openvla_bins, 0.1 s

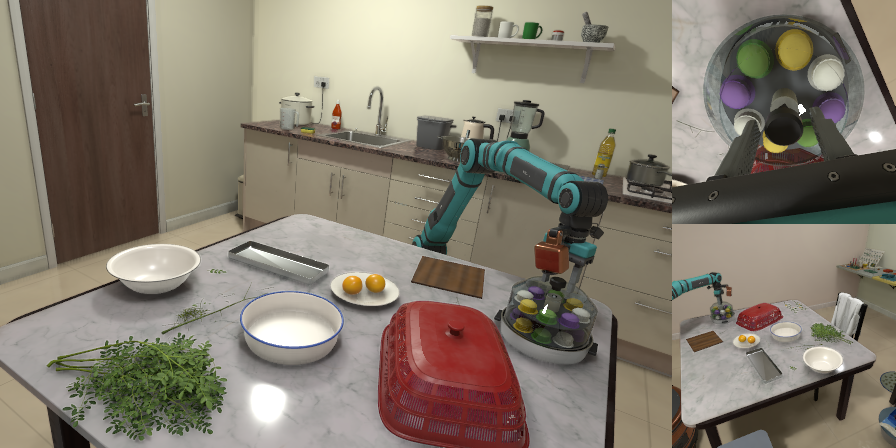R 567 149 1129, -9 94 34, 57 33 -75, 56. Base. Camera 654, 9 -94 -34

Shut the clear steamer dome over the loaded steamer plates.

129 115 124 128 128 128 130 128 128 128
